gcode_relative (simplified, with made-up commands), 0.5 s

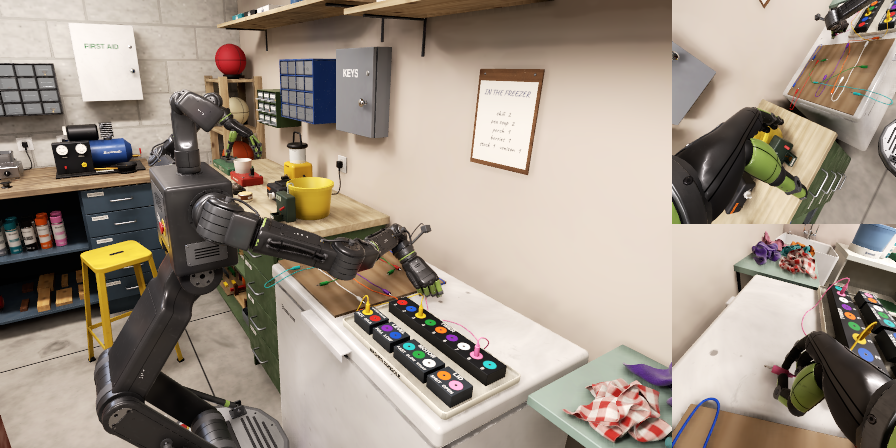R 653 -322 19, 41 -7 -91, -14 -99 1, 0, tips 18 34 106, 19 56 108, 7 44 63, -10 41 57, -22 41 52. L 301 400 366, -1 0 -100, -87 49 1, 96, tips 15 12 123, 21 -106 124, 4 -106 125, -13 -107 122, -28 -104 102. Base. Camera -200 -1198 686, 46 82 -34, 87 -49 0

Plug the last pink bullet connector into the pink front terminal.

T1 G91 G1 X-32.8 Y-48.9 Z87.0 A1.0 B11.0 C15.1 S0.0
T1 M100 (ring) 0.4 1.0 -1.1
T1 M100 (little) -0.5 1.3 -1.0
T2 G91 G1 X-0.1 Y-0.4 Z0.2
